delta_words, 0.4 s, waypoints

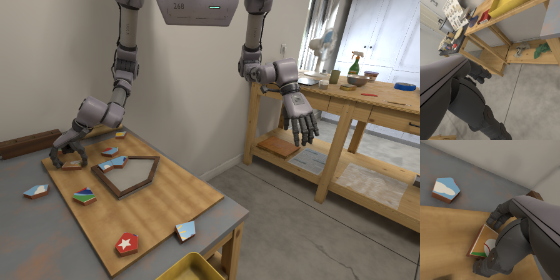R -487 453 673, 0 100 0, -99 0 -15, 70, tips 15 4 124, 24 89 125, 5 89 125, -11 40 66, -27 38 59. L 294 324 687, 19 98 3, -10 -1 100, 96, tips 15 12 123, 26 -105 124, 5 -106 125, -16 -106 122, -40 -102 103. Base. Camera 485, 1 46 89, 100 -3 0

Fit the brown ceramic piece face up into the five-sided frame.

R down 2 tipaway 0 close 8t500505500i499494500m500495500r500500500l500500499 L right 0 B500500500
